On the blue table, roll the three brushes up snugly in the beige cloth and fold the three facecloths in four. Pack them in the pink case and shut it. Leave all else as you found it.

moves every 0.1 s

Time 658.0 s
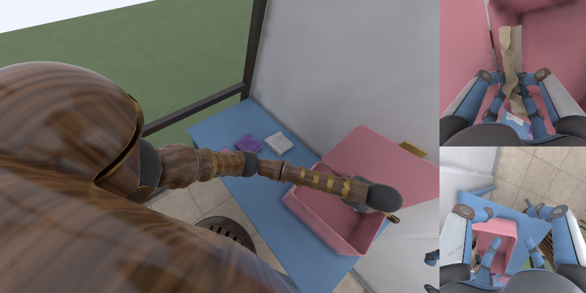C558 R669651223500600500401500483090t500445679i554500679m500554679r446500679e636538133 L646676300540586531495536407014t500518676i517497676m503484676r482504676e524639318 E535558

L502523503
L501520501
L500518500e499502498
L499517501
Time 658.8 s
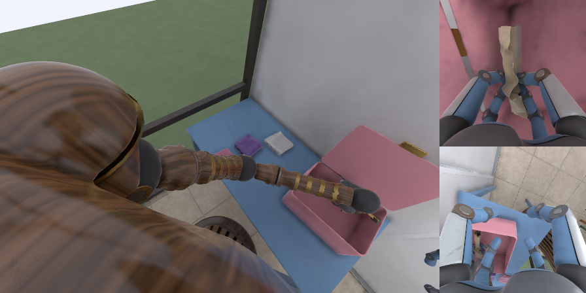C558 R669651223500600500401500483090t500445679i554500679m500554679r446500679e636538133 L648696301539587530494535407014t500518676i517497676m503484676r482504676e521642315 E535558

L499513500
L499505500
hold
hold
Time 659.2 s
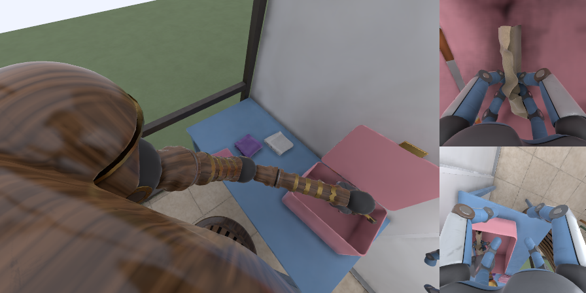C558 R669651223500600500401500483090t500445679i554500679m500554679r446500679e636538133 L648700302540587530494535407014t500518676i517498676m503484676r482504676e521643314 E535558

L498498500
hold
hold
L499498501
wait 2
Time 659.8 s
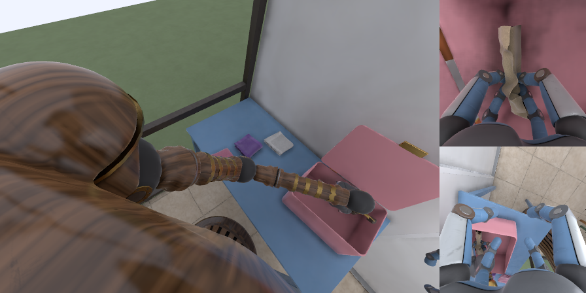C558 R669651223500600500401500483090t500445679i554500679m500554679r446500679e636538133 L648700302540587530494535407014t500518676i517497676m503484676r482504676e521643314 E535558

hold
L499503500
L499508500
L499510500
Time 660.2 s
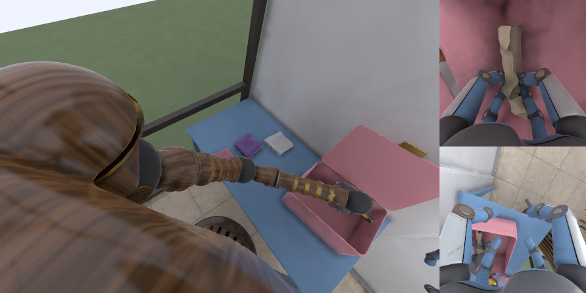C558 R669651223500600500401500483090t500445679i554500679m500554679r446500679e636538133 L648703302539587530494535407014t500518676i517497676m503484676r482504676e521643313 E535558

L499509500e502499499
L499510500e502499499
L499509501e502499498
L498507499500500499500
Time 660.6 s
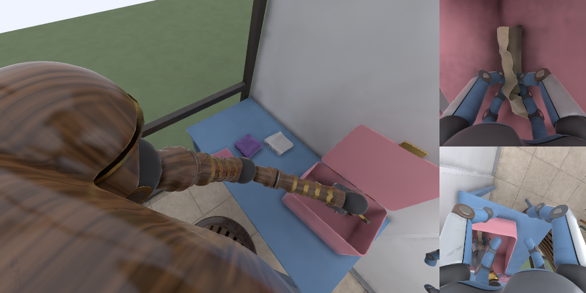C558 R669651223500600500401500483090t500445679i554500679m500554679r446500679e636538133 L649707302540587530494535407014t500517676i517497676m502484676r482504676e521643313 E535558

L496507498501500499500
L496508498501500499500
L496509498
L495510497500500500500m496510495r508496496
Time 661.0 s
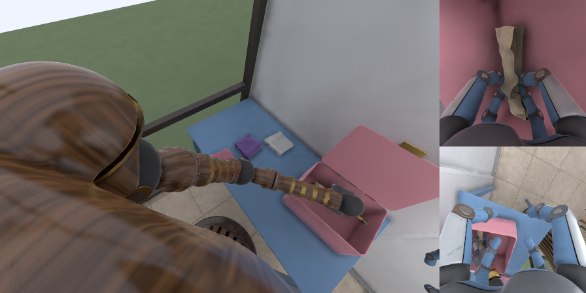C558 R669651223500600500401500483090t500445679i554500679m500554679r446500679e636538134 L649709302542585531495537407015t500517676i519494677m505482676r484504675e520644313 E535558

L494511496501500500500t500499500i494506497m496506498r503496499
L493513496t500500501i496506499m495504499r500496501
L493514496500500501500
L494514496i494507498r501497500
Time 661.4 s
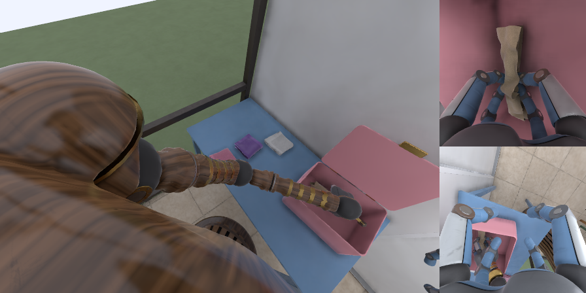C558 R670651223500600500401500483090t500445679i554500679m500554679r446500679e637538134 L648710301544584533496539408018t500517677i521492677m506480677r484502676e519646312 E535558

Lt500498499i492507498m494507498r503498499
L495513498i491508497m494509497r504498498
Lt500497498i489508496m494510496r505498497
Lt500497498i488508495m494512495r506498497
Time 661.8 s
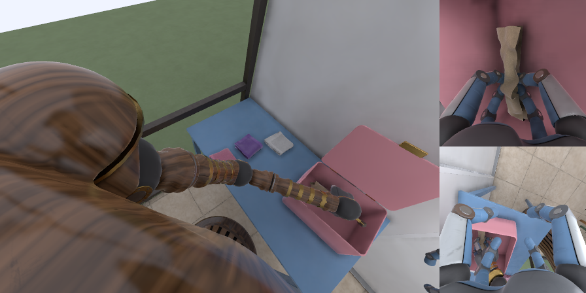C558 R670651223500600500401500483090t500445679i554500679m500554679r446500679e637538134 L648710301544583533496539408016t500516676i521492677m506480677r484502675e518646312 E535558

Lt500496498i487508495m494513495r507498497
Lt500496498i486508494m494514494r508498496
hold
L495513498
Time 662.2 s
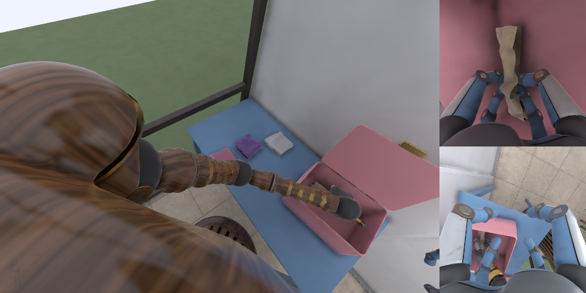C558 R670651223500600500401500483090t500445679i554500679m500554679r446500679e637538134 L648710301544583533496539408015t500515676i521493677m507480677r485502675e518646312 E535558

L494511497498501504500
L493510497497501504500
L494510498498500504500
hold
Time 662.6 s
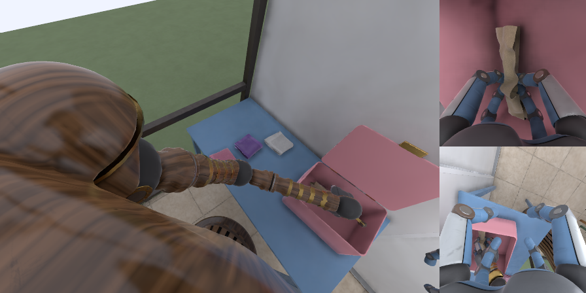C558 R670651223500600500401500483090t500445679i554500679m500554679r446500679e637538134 L647710300543585532495538408015t500516676i520493677m506481677r485503675e518646312 E535558

hold
L495510498498499503500i486504494m496512494
L495510498497497504500t500504500i495504497m496504497r499497499
L494510498496498505500t500517502i510504501m496488501r484498502
